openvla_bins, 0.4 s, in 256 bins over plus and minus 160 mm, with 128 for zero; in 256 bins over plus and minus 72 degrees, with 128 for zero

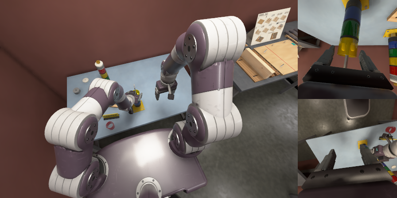R 87 -20 708, 0 49 87, -95 26 -15, 76. L -98 -38 917, 17 -33 93, -97 -20 11, 76. Base. Camera 997, 0 -49 -87

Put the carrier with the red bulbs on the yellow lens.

128 128 128 128 128 128 205 121 137 104 127 127 126 207 128 128 128
